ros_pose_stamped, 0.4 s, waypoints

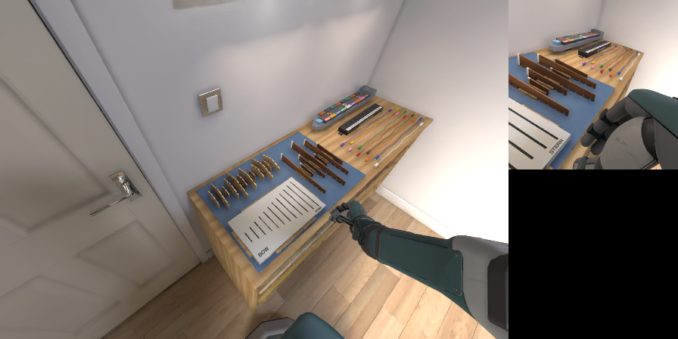R 403 319 962, -5 46 -89, 99 13 2, 14, tips 15 32 124, 21 61 125, 4 62 125. Base. Head 52 49. Camera -12 234 1562, 41 52 -75, 78 -62 0
pose: {position: {x: 0.4035, y: 0.3186, z: 0.9620}, orientation: {x: -0.638, y: -0.732, z: -0.162, w: 0.174}}
gripper: {position: 0.0142}
thumb: {thumb_x: 0.0151, thumb_y: 0.0320, thumb_z: 0.1245}
index: {index_x: 0.0211, index_y: 0.0609, index_z: 0.1254}
middle: {middle_x: 0.0042, middle_y: 0.0615, middle_z: 0.1248}
base: {forward: 0.0000, left: 0.0000, turn_left: 0.000}
head: {pan: 0.900, tilt: 0.849}

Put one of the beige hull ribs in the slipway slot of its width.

pose: {position: {x: 0.4039, y: 0.3187, z: 0.9618}, orientation: {x: -0.639, y: -0.732, z: -0.162, w: 0.174}}
gripper: {position: 0.0140}
thumb: {thumb_x: 0.0151, thumb_y: 0.0322, thumb_z: 0.1244}
index: {index_x: 0.0211, index_y: 0.0609, index_z: 0.1259}
middle: {middle_x: 0.0042, middle_y: 0.0617, middle_z: 0.1246}
base: {forward: -0.0060, left: 0.0000, turn_left: 0.003}
